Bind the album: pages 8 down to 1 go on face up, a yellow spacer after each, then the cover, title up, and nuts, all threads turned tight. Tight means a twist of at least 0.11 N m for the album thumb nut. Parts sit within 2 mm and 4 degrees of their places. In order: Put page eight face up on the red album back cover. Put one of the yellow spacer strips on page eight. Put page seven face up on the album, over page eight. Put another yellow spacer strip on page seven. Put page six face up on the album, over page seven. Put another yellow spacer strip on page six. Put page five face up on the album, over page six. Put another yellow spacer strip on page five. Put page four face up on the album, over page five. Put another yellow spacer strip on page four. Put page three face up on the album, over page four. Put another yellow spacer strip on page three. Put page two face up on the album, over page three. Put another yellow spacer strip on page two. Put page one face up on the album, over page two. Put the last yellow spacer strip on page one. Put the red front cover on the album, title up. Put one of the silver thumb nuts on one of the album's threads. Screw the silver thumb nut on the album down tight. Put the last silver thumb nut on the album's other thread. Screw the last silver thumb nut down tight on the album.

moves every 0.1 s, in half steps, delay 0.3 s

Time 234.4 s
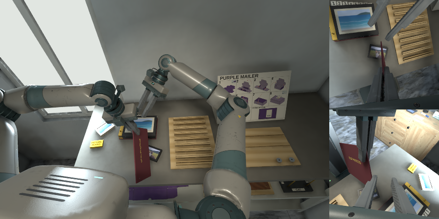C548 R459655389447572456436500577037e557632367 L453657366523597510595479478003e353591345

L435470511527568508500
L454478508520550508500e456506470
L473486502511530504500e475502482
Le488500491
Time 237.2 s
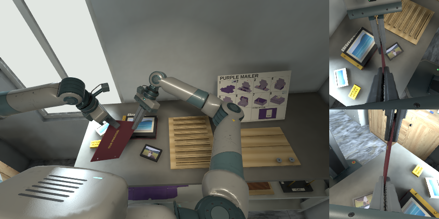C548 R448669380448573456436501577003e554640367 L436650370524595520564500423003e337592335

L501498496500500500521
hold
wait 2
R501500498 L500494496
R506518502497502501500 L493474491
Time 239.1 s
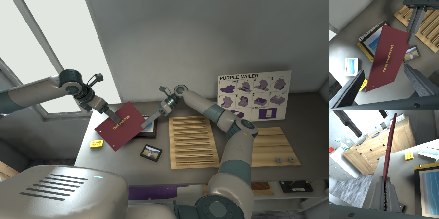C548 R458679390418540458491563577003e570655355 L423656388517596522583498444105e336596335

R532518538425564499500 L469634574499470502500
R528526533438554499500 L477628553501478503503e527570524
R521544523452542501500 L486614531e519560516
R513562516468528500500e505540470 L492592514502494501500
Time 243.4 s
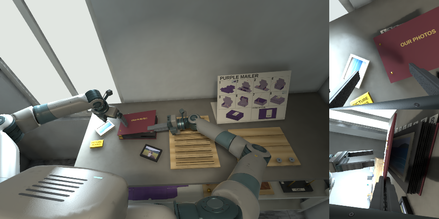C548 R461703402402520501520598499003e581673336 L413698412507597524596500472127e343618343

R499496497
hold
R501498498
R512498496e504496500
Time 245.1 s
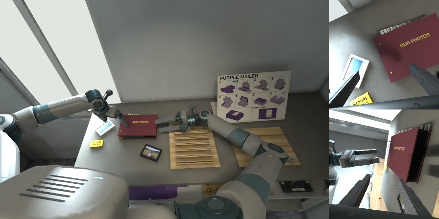C548 R475693400403524500524597501072e592663333 L414698412507597524596500472127e343618343

R470536501532464397500e384370624
R473534504534464393513e355370623
R478530506533464395500e331380614
R480524507533466399505e317394598
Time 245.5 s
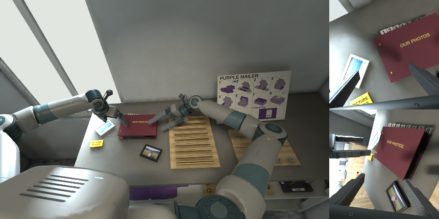C548 R471695398425566490563575520101e583640351 L413699412507597524596500472127e343618343

R483534510529472415500
R483552510523478432500
R486576509515486456500
R487594506508492475500
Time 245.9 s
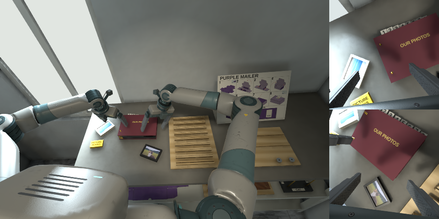C548 R468699399468594492585533542119e564626365 L413698412507597524596500472127e343618343

R490600505
R490592503e463552502
R488568502
R487540501 L501498498
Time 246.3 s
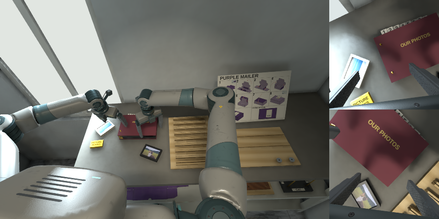C548 R465712401499600500586501552119e543626372 L413698412507597524596500472127e343618343

R489518500
R494506500
hold
hold
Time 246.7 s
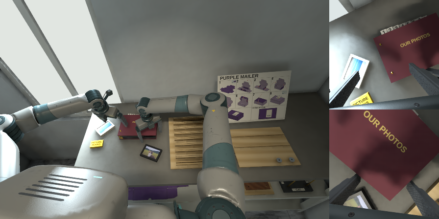C548 R463722402500600500585500552119e540630372 L413698412507597524596500472127e343618343

hold
R497498501
R496500505
R493500506500498500500
R494500504
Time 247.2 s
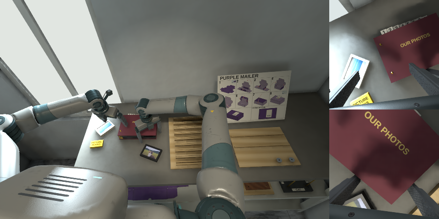C548 R462723402500600500585500552119e539631372 L413698412507597524596500472127e343618343

hold
R496498500
R496498499
R496498499
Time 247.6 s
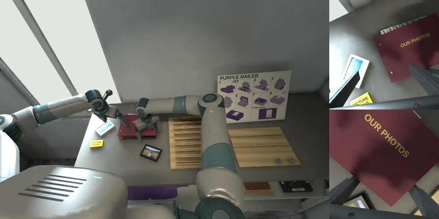C548 R461723403500600500585500553119e538631372 L413699412507597524596500472127e343618343

hold
hold
hold
R505494493
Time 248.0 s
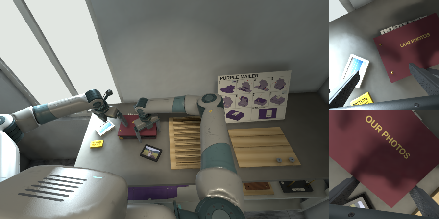C548 R461723403500600500585500553119e537631372 L413698412507597524596500472127e343618343

R511486489
R513458488
R513428488
R512396492
R512378492e523430501
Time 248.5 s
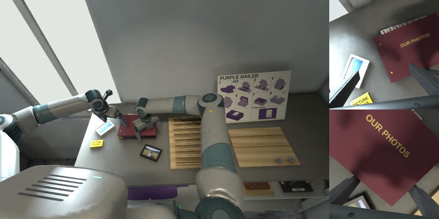C548 R461722403500600500585500553119e537631372 L413699412507597524596500472127e343618343

R524368494e529424498
R539368494e539424494 Le505502504
R545384496e540432490
R543408495e539452489
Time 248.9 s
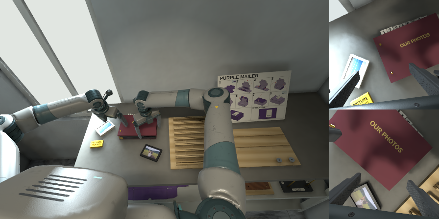C548 R463707401499600501585500553119e541624372 L413699412507597524596500472127e343618343

R529442496e524472492
R516468498
hold
hold
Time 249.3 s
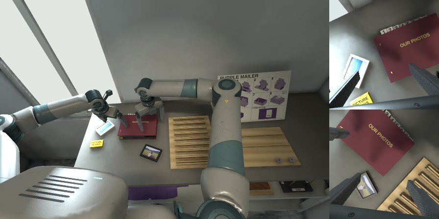C548 R469690401499600501585500553119e548612371 L413698412507597524596500472127e343619343

hold
hold
B500501499
B501509496
B502524489
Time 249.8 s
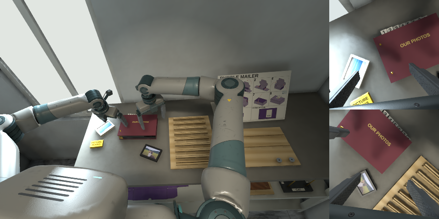C548 R471688401500600500585500553119e550610370 L413699412507597524596500472127e343618343

B503540482
B505551477
B505556476
B505554476
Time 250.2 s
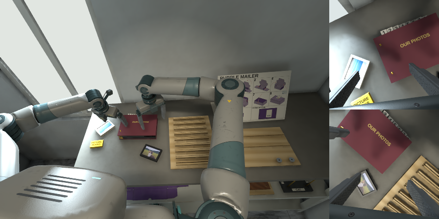C548 R470688401499600500586501552119e548610369 L413698413507597524596500471127e341618344

B504544480
B503529486
B501512494
hold
